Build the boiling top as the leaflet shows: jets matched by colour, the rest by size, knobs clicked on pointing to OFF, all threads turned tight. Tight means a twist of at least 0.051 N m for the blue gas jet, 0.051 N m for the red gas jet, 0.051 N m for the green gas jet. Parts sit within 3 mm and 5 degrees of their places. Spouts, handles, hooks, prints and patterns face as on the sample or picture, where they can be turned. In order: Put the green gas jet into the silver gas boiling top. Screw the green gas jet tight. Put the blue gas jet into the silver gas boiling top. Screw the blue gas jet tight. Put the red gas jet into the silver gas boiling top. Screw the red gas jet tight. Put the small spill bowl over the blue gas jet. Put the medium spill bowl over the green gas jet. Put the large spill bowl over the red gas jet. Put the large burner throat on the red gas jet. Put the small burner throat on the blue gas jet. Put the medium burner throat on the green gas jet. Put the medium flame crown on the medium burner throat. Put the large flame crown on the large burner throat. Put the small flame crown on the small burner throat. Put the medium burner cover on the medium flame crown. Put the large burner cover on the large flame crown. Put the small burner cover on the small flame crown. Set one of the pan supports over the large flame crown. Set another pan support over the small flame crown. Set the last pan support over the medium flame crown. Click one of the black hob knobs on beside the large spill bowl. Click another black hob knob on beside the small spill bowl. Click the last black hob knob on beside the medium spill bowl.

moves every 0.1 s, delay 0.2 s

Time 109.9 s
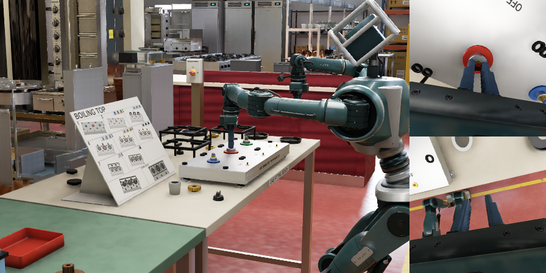C510 R600585882500600500540500592027e673542893 L526611817500600501469501405012e546559744

L501500500500555500500
L501500500500543500500
L501500500500521500500
L501500500500506500500
hold
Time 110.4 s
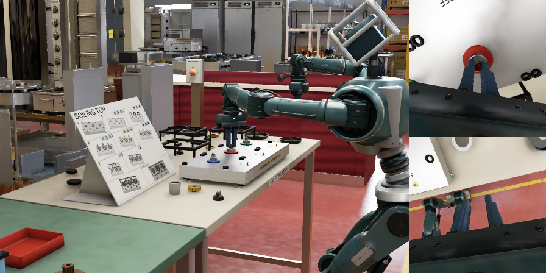C510 R600585882500600500540500592027e673542893 L526611817500600501408500462012e546559744

hold
L500500500500499500510
hold
hold
hold
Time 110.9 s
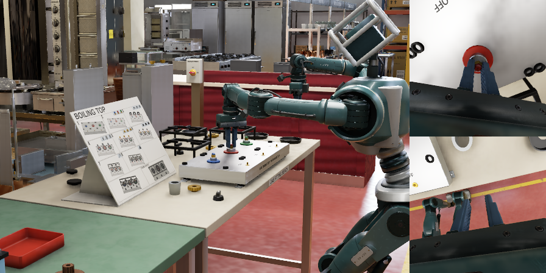C510 R600585882500600500540500592027e673542893 L526611817500600501407500463022e546559744

L500500499500490500500
L500500500500472500500
L500500500500458500500
L500500500500453500500
L500500500500452500500
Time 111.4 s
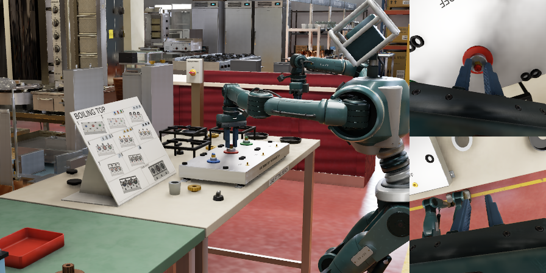C510 R600585882500600500540500592027e673542893 L526611817500600501420500440022e546559744

L500500500500452500500
L500500500500452500500
L500499500500453499500
L500499500500453499500
L500500500500453500500
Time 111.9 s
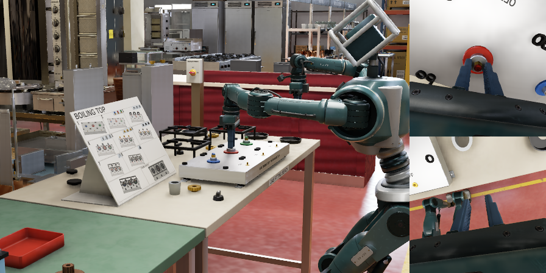C510 R600585882500600500540500592027e673542893 L526611817500600501493501400022e546559744

L500500500500453500500
L500500500500452500500
L500500500500462500500
L500500500500479500500
L500500500500492500500
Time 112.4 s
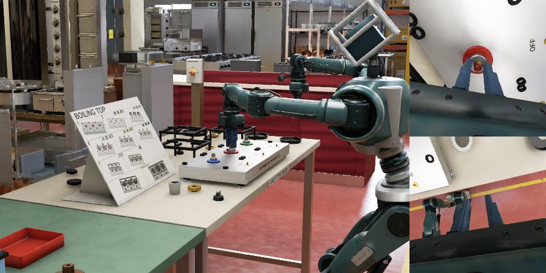C510 R600585882500600500540500592027e673542893 L526611817500600501570501429022e546558744

hold
hold
L500500500500500500487
hold
hold
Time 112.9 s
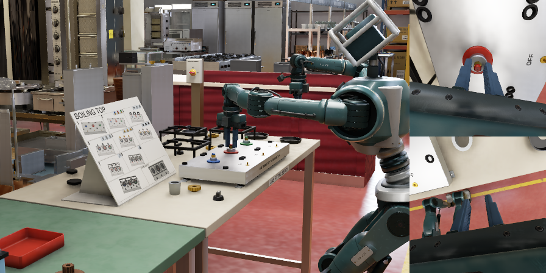C510 R600585882500600500540500592027e673542893 L526611817500600501579501438022e546558744

hold
L500500500500502500500
L500500500500508500496
L500500500500515500500
L500500500500523500500
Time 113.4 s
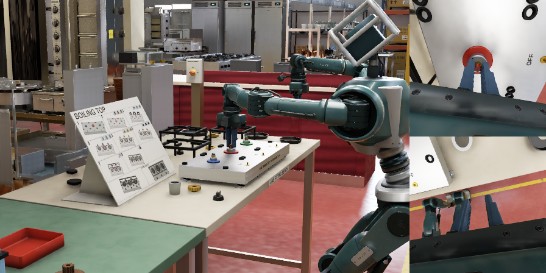C510 R600585882500600500540500592027e673542893 L526611817500600501576501435012e546558744

L500500500500529500500
L500500500500532500500
L500500500500532500500
L500500500500530500500
L500500500500528500500
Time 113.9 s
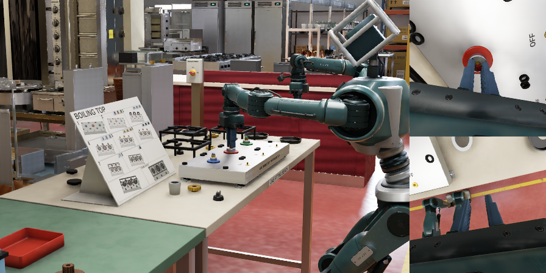C510 R600585882500600500540500592027e673542893 L526611817500600501540501408012e546559744

L500500500500527501500
L500500500501527501500
L500500500501528500500
L500500500500526500500
L500500500500516500500
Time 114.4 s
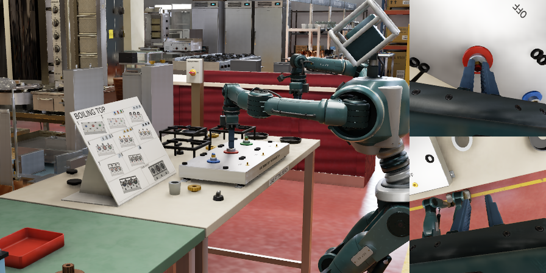C510 R600585882500600500540500592027e673542893 L526611817500600501490501401012e546559744

L500500500500506500500
hold
hold
L500500500500508500500
L500500500500516500500
